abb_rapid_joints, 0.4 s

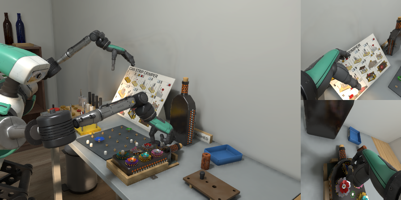R joints 135 46 -107 83 76 -69 56, 715 -258 65, 0 0 -100, 96 -27 0, 6, tips 17 32 106, 18 62 109, 6 43 71, -9 41 63, -21 40 57. L joints 141 55 -81 80 92 -75 35, 666 265 296, 20 -31 -93, -98 -4 -19, 96, tips 15 12 123, 21 -106 124, 4 -106 125, -13 -107 122, -28 -104 102. Torso joints 76. Base. Camera 354 -1146 555, 31 90 -30, 95 -31 4
T_ROB_R: MoveAbsJ [134.9,45.8,-106.9,83.3,75.6,-69.0,56.0], vmax, fine, tool0;
T_ROB_R: g_MoveTo 6.3;
T_ROB_R: Set_thumb [17.3,31.5,106.4];
T_ROB_R: Set_index [17.7,62.4,108.5];
T_ROB_R: Set_middle [6.3,43.2,71.3];
T_ROB_R: Set_ring [-9.4,41.0,62.7];
T_ROB_R: Set_little [-21.1,39.6,57.0];
T_ROB_L: MoveAbsJ [141.1,55.2,-81.0,80.2,91.6,-74.6,35.4], vmax, fine, tool0;
T_ROB_L: g_MoveTo 96.0;
T_ROB_L: Set_thumb [15.1,12.0,123.1];
T_ROB_L: Set_index [21.1,-105.7,124.2];
T_ROB_L: Set_middle [4.0,-106.2,125.3];
T_ROB_L: Set_ring [-12.5,-106.9,121.5];
T_ROB_L: Set_little [-28.1,-104.4,102.2];
Set_torso [75.9];
Set_base [0.0,0.0,0.0];

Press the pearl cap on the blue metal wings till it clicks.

T_ROB_R: MoveAbsJ [135.4,45.7,-106.4,82.7,76.2,-69.8,55.3], vmax, fine, tool0;
T_ROB_R: g_MoveTo 5.7;
T_ROB_R: Set_thumb [17.3,31.7,106.3];
T_ROB_R: Set_index [18.1,61.9,107.5];
T_ROB_R: Set_middle [6.3,43.2,74.0];
T_ROB_R: Set_ring [-9.9,40.1,65.7];
T_ROB_R: Set_little [-21.1,39.6,59.3];
Set_base [-0.1,0.0,0.0];
